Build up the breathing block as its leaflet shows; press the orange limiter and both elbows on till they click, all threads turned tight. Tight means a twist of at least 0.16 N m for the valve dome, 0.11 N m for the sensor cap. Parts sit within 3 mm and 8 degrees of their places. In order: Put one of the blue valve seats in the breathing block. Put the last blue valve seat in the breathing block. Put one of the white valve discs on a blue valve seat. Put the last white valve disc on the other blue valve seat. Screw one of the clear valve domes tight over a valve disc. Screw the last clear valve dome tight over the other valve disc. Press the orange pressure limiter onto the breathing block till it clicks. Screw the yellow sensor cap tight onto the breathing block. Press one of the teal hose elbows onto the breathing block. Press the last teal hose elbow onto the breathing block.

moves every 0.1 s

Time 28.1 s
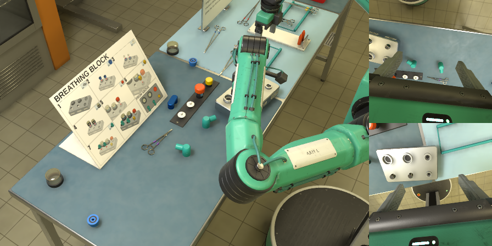C549 R576734555501600500557500582110e649691611 L549729466500600500443500418110e538688374

R502499500 L502499500
B503503499
R501499500 L501499500 B509512495
B518524489
B526535485
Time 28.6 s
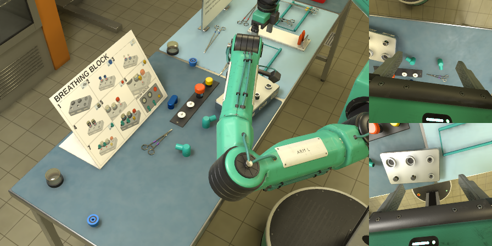C549 R573734555500600500558500581110e645691609 L545728466499600500441500419110e531688375

B532542482
B534545480
B535546480
B533543481
B528536484
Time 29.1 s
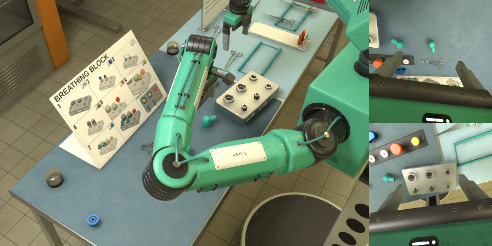C549 R549734552501600500564499577110e627691602 L515729466500600500436500423110e496688376

B521528488
B512516493
hold
hold
hold
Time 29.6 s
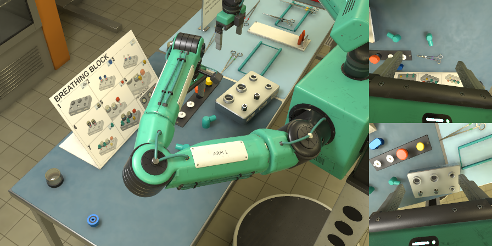C549 R543734553501600500566500575110e622691601 L507728467500600500434500425110e485688378

hold
hold
R494503507500506500460 L496495489
R490507516500513500460 L495489477
R486515521500516500465 L492491465
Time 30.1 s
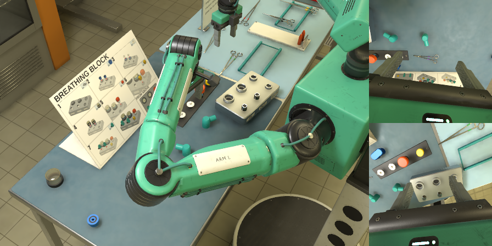C549 R539737557501600500574499567070e621692600 L504726461500600500434500425110e487690373

R483522523500517501500 L488498457
R481526524500518501500 L486502454
R481527523500518500500 L487504457
R482527524500517500500 L490505464
R483527524501517501500 L493505474
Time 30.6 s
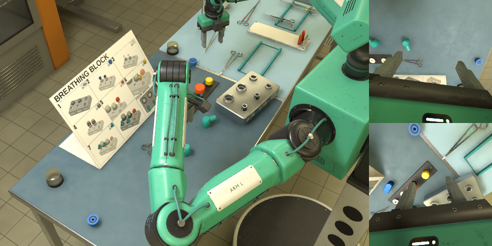C549 R528751570501600499592499539060e617699600 L497728439500600501434501425110e498702351

R483527524501517501500 L497502486
R482527524500517501500
R482527524500518501500
R483527523501518501500
R484528522501517500500
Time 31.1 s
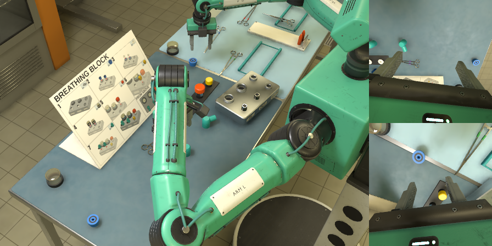C549 R519765581500600500599500510060e611707598 L496728437500600500434500425110e500704349

R484527522500517500500
R485524519500515501500
R488520515501512501500
R494511508501507501500
R500502503
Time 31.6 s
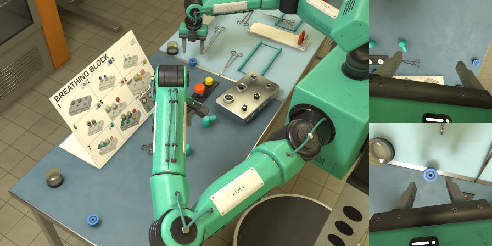C549 R511777590500600500599500485060e604713594 L496729437500600500434500425110e500704349

hold
hold
hold
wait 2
R502498500 L502498500
hold
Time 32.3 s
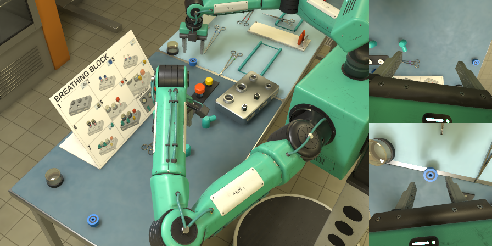C549 R511777590500600500599500486060e605713594 L496728437500600500434500425110e500704349

hold
hold
R501508500
R501517499
R501520499 L502499501
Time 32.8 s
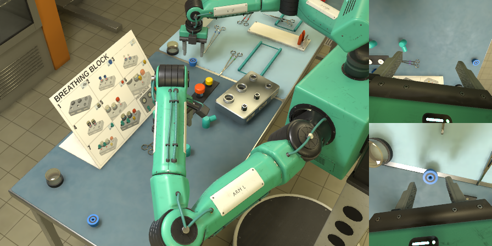C549 R511780590500600500599500486060e604715594 L496728437500600500434500425110e500704349

R501518500e495507497
R501514500
R501511499
R501509500
R502507500
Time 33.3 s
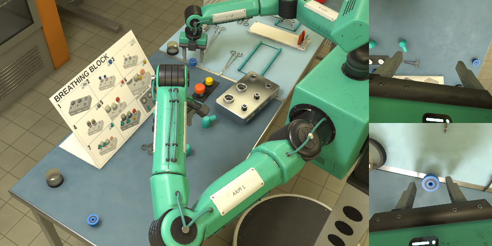C549 R511789590500600500599500486060e604718593 L496728437500600500434500425110e500704349

R502503500
hold
hold
hold
R501499500500500500460
R501499500500500500460
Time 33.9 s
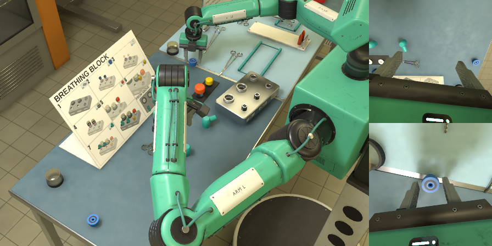C549 R511789590500600500599500486047e604718593 L496728437500600500434500425110e500704349

R502499500500500500460
R502499500500500500490
R502496500500500500490
R501484500500500500490
R503471498
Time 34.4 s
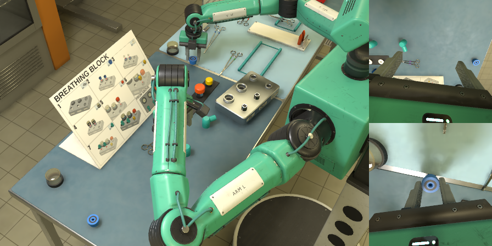C549 R511787590500600500599500486034e604717593 L496728437500600500434500425110e500704349

R513468486
R525473474
R531481468
R533486466
R534489463 L501499500
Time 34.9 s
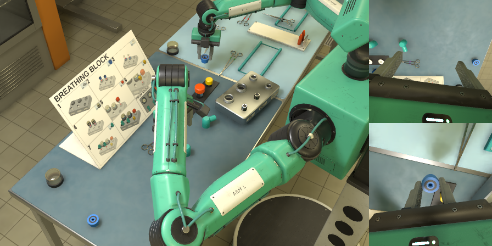C549 R525774575500600501599500486034e614710599 L496728437500600500434500425110e500704349

R534490463
R535490463
R535491463e513494505
R535493463e511494504
R534495463e509494503
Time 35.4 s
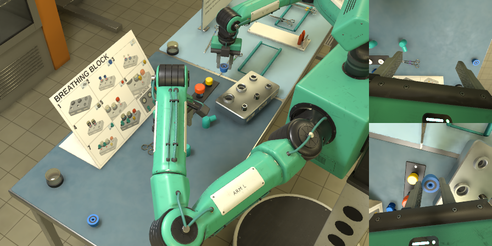C549 R543769555500600501599500486034e623707603 L496728437500600500434500425110e500703349

R534498463e508498503
R532500465
R527502471500500500500
R522503478
R512502488
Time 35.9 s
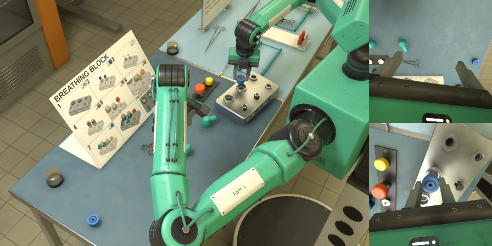C549 R557770540500600501599500486034e625706604 L496728437500600500434500425110e500704349

R505500496
hold
hold
R503505500
R504510500
R504510500
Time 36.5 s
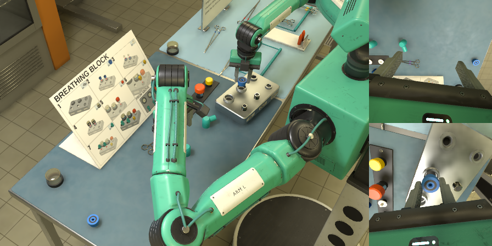C549 R558771540500600501599500486034e625708604 L496728437500600500434500425110e500704349

R502508500500501500500
R501507500500504500500
R501506500500508500500
R501505500500510500500
R501505500500511501500
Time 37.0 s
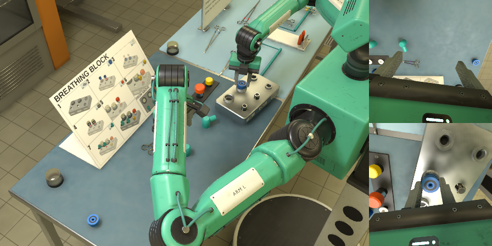C549 R558776540500600501597500476034e625710604 L496728437500600500434500425110e500704349

R502505500500511501500
R502505500500510500500
R501503500500506500500
hold
hold
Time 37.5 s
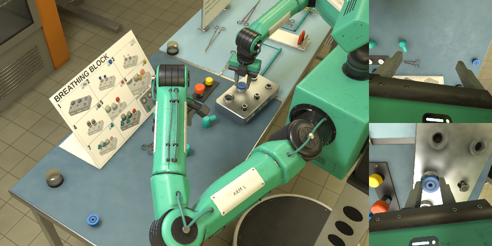C549 R558778540500600501593500463034e625712604 L496728437500600500434500425110e500704349

R501501500500500500514
hold
hold
hold
R502496500 L500499499500500500460
